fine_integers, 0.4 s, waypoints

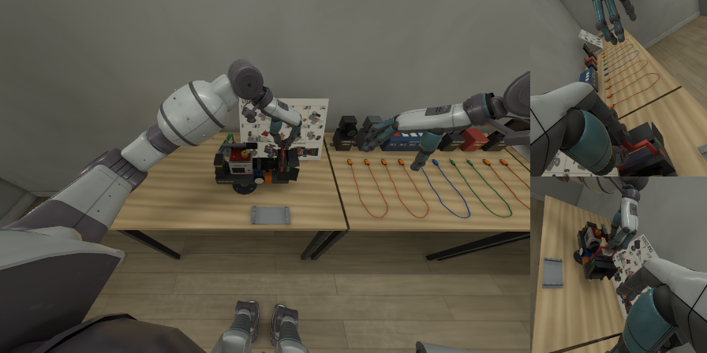R 499 -302 343, 2 0 -100, 50 87 1, 110, tips 21 -8 153, 34 122 156, 9 123 155. L 580 8 272, 2 -2 -100, -24 97 -3, 1, tips 22 -44 153, 34 -64 155, 9 -67 154. Base. Head 8 54. Camera 100 10 718, 58 8 -81, 14 -99 0
49900,-30186,34277,8068,30169,96,11023,2102,-767,15324,3360,12245,15590,916,12348,15460,58020,802,27176,-3847,31022,-392,108,2156,-4369,15278,3441,-6376,15525,916,-6660,15377,0,0,0,1423,9449

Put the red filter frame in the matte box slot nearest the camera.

49870,-30196,34302,8068,30166,96,11022,2165,-833,15315,3407,12770,15385,865,12338,15461,57998,1041,23373,-3847,31018,-528,0,2525,-5667,14878,3219,-5515,15204,823,-5974,14994,1,-4,1,1426,9445
